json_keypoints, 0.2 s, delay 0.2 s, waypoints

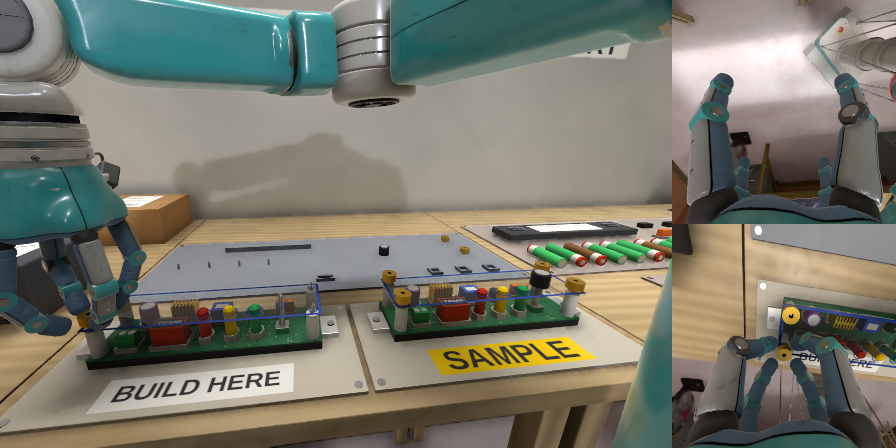R 450 -68 913, 1 0 -100, -97 -26 -1, 25, tips 0 -19 123, 19 0 123, 0 19 123, -19 0 123. L 311 398 1147, 0 0 -100, 0 -100 0, 126, tips 0 73 123, 73 0 123, 0 -73 123, -73 0 123. Base. Head -46 17. Camera 142 -67 1058, 67 -69 -29, -72 -70 0
{"right": {"points": [449.6, -68.8, 1032.6, 471.9, -62.8, 912.7, 428.8, -74.2, 912.4], "thumb": [0.0, -18.7, 123.1], "index": [18.5, 0.0, 122.7], "middle": [0.0, 19.3, 122.7], "ring": [-19.1, 0.0, 122.8]}, "left": {"points": [311.5, 398.4, 1267.5, 311.2, 325.4, 1147.5, 311.5, 471.5, 1147.5], "thumb": [0.0, 72.7, 123.1], "index": [72.8, 0.0, 123.1], "middle": [0.0, -72.8, 123.1], "ring": [-72.8, 0.0, 123.1]}, "base": [0.0, 0.0, 0.000], "head": [-0.799, 0.297]}

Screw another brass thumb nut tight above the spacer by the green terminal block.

{"right": {"points": [449.5, -69.4, 1029.9, 459.6, -56.6, 910.0, 439.9, -81.4, 909.8], "thumb": [0.0, -11.1, 123.1], "index": [12.4, 0.0, 122.8], "middle": [0.0, 13.1, 122.8], "ring": [-12.4, 0.0, 122.9]}, "left": {"points": [311.2, 398.6, 1267.9, 311.0, 325.5, 1147.9, 311.2, 471.6, 1147.9]}, "head": [-0.792, 0.296]}
